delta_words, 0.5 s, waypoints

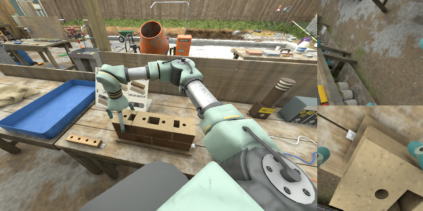R -187 424 376, 0 100 -1, 98 0 -19, 124, tips 0 -69 146, 63 28 149, -65 30 149. L -668 207 -103, -76 57 31, 54 29 79, 142, tips 0 82 146, 71 -41 147, -71 -41 147. Base. Head -33 41. Camera 1373, 0 66 75, 100 0 0

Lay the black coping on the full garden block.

R right 0 open 14t500501500i508512497m494511497 L right 0 tipaway 0t500501500i499501500m500500500 B500500500 E500500
